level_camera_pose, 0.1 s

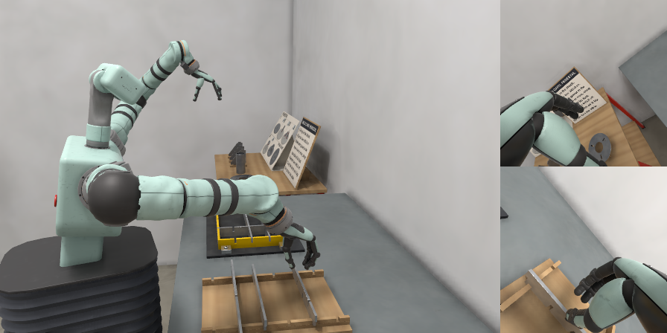R 105 447 773, 0 100 1, 98 0 19, 19, tips 12 24 104, 18 55 105, 4 55 106. L -168 137 1492, 0 100 0, -93 0 -37, 81, tips 13 10 103, 18 -89 104, 3 -90 105. Base. Camera 529, 0 27 96, 100 2 0
R526612443500600501598500519019t500500500i500500500m500500500 L458534623500600500407500463081t500500500i500500500m500500500 B500500500

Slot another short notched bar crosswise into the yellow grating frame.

R528615438500600500598500519019
